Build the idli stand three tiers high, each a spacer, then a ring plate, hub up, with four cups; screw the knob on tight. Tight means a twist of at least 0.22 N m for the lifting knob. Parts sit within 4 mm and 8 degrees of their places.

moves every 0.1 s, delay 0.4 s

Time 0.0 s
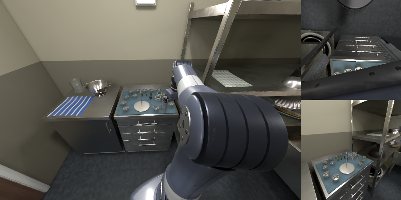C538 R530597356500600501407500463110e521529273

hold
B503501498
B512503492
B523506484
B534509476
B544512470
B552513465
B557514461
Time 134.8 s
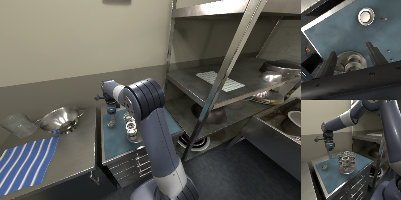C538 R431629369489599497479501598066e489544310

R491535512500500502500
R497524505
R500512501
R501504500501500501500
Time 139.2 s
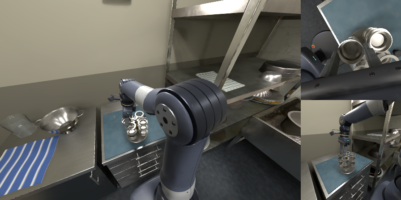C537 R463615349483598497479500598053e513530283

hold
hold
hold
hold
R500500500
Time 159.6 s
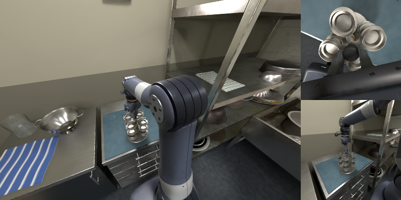C537 R471617362499600500557500582032e510532291

hold
R501501500499500499510
hold
hold
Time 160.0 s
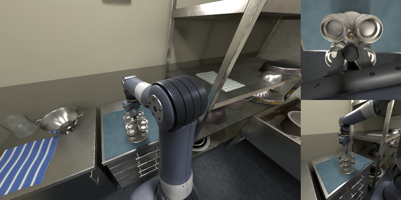C537 R471617362499600500576500565032e510532292

hold
R501500499500488500500
R501500499500466500500
R501499499500451500500
R500499500500447501500
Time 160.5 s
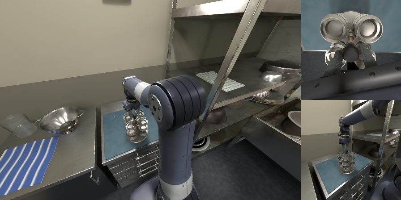C538 R472618362500600500576500565042e510532292

R500499500500445501500
R501500500500446500500
R501500500500447500500
R501500499499446500500
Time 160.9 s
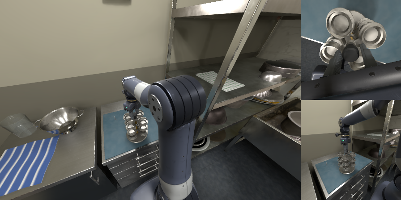C538 R472618362500600500532500595042e510532292

R501499499499446501500
R501499500500445501500
R501500500500445501500
R501500500500445500500
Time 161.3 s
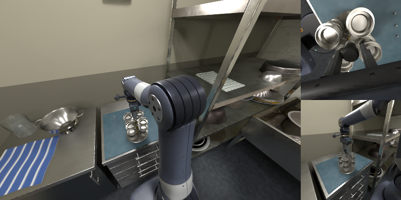C538 R471618362500600500453500588042e510532292

R501500500500446500500
R500499499500446500500
R500499499500446500500
R501500500500447500500
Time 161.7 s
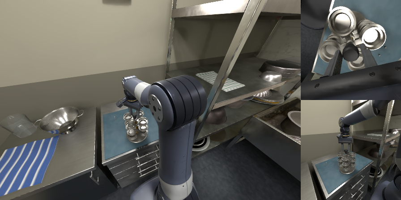C538 R472618362500600500403500524042e510532292

R501500500499447500500
R501500500499445500500
R501499500500446501500
R501499499500446501500
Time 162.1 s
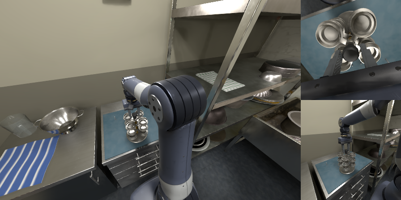C538 R471618362500600500416500446042e510532292

R501500499500446500500
R500500500500446500500
R500500500500446501500
R501499500500446501500
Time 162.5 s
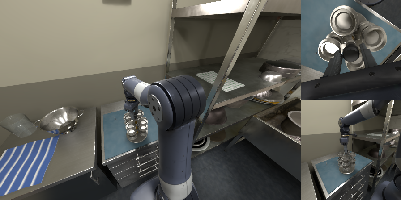C538 R472618362500600500483500402042e510532292

R501499500500447500500
R501499500500447500500
R501500499500445500500
R501500499500445500500
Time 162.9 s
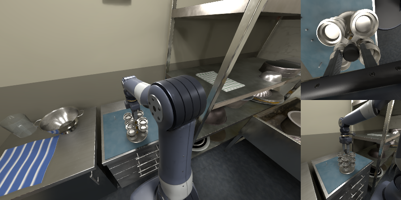C538 R471618362500600500561500421042e510532292

R500500500500458500500
R500499500500479501500
hold
R501500499500500500500
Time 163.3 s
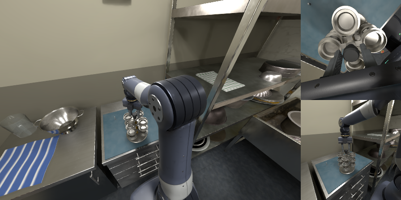C538 R472618362500600500598500479042e510532292

R501500500500500500479
R501500500500500500500
hold
hold
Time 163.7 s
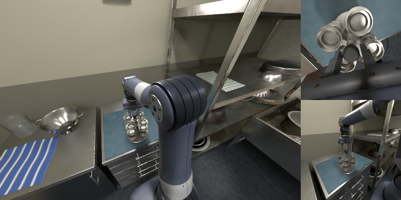C538 R471618362500600500598500518042e510532292

hold
hold
hold
hold
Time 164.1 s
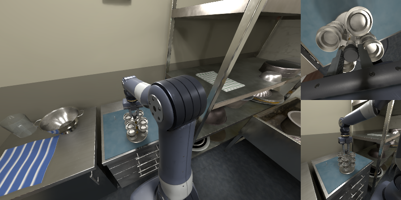C538 R472618362500600500598500518031e510532292

R501499499500523500500
R501499500500546500500
R501499500500553499500
R501499500500555499500
R501499500500554499500
R501499500500554499500
R501499500500554499500
